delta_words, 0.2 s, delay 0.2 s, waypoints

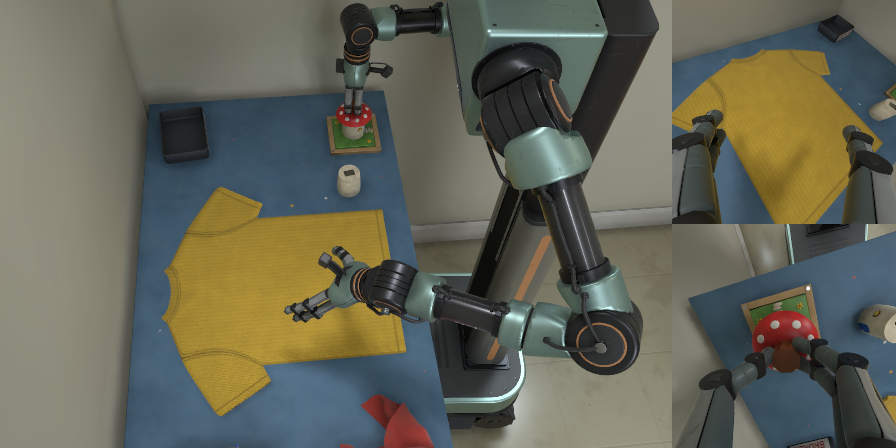R 61 1211 1197, 0 100 0, -12 0 -99, 16, tips 0 -17 145, 12 16 145, -12 17 146. L -20 1134 658, -54 71 45, 53 -12 84, 126, tips 0 75 145, 12 -74 147, -12 -74 147. Base. Camera 1321, 1 82 57, 100 -1 0

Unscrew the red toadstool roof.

R near 1 ccw 55 close 14t500512496i500492497m500492497 L left 1 tipaway 1 B501500500
